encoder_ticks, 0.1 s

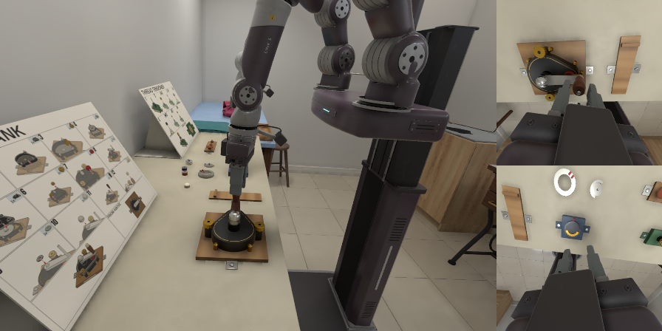R joints -20 20 39 97 0 24 0, 393 -70 162, 0 0 -100, 33 -94 0, 30. L joints 9 28 42 96 -5 12 -18, 401 250 100, 3 2 -100, -23 -97 -3, 34. Torso joints 843. Base. Camera 407 800 387, -5 -92 -38, -100 2 7
1824,2271,2496,3147,2048,2325,2052,30,2155,2367,2528,3135,1992,2188,1846,34,843,0,0,2048

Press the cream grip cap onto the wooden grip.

1825,2272,2496,3146,2048,2325,2052,30,2127,2328,2495,3146,2007,2249,1847,34,844,0,0,2048
